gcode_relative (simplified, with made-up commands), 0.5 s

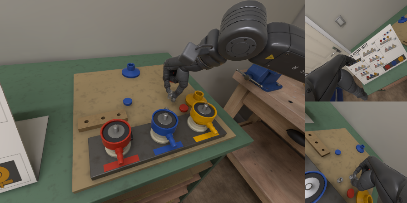R 483 -227 84, 0 0 -100, 96 28 0, 5, tips 15 31 124, 16 58 126, 6 44 66, -10 41 58, -21 40 53. L 329 401 332, 0 0 -100, -100 0 0, 96, tips 15 12 123, 21 -106 124, 4 -106 125, -13 -107 122, -28 -104 102. Base. Head -22 30. Camera 205 -33 344, 66 -32 -68, -36 -93 9

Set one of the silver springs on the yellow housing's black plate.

T1 G91 G1 X-73.4 Y-34.8 Z51.0 A0.0 B0.0 C-0.2 S0.0
T1 M100 (middle) 0.1 1.2 -2.2
T1 M100 (ring) -0.3 1.5 -2.2
T1 M100 (little) -0.4 1.1 -1.6
T2 G91 G1 X-0.4 Y-0.1 Z0.2
